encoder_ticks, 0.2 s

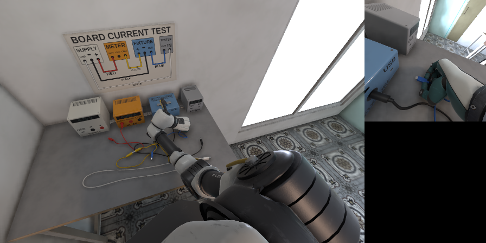R joints 23 6 64 -35 -88 123, 487 -412 -5, 29 -15 -95, -45 -89 0, 2, tips 18 34 105, 19 58 107, 7 44 71, -10 40 64, -21 39 57. Torso joints 435. Base. Head -40 49. Camera 52 -54 685, 50 -42 -75, -64 -77 0
2304,2120,2773,1646,1052,3442,2,18,34,105,19,58,107,7,44,71,-10,40,64,-21,39,57,435,0,0,2048,1592,2601

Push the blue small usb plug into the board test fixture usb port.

2304,2121,2781,1647,1046,3436,0,18,42,102,20,48,103,7,44,68,-10,40,61,-21,40,55,435,0,0,2048,1593,2601
